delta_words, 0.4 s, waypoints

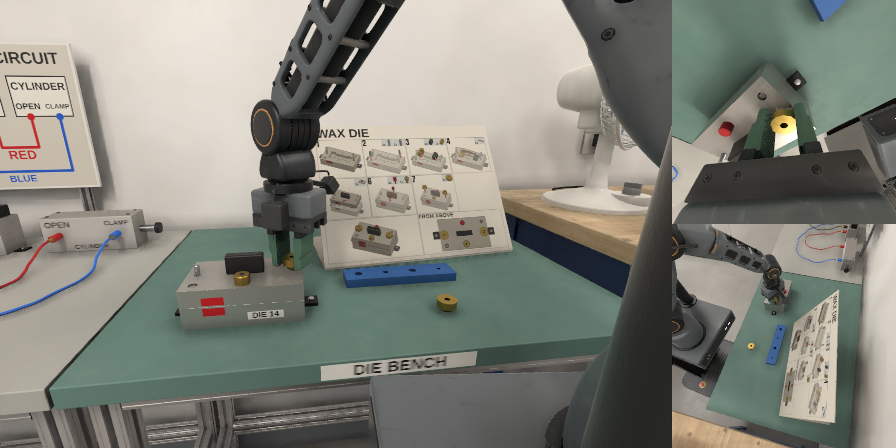R -68 195 461, 0 100 0, 92 0 -40, 27. Base. Camera 276, 0 30 95, 100 1 0

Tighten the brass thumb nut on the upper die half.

R left 1 cw 50 close 27 B500500500
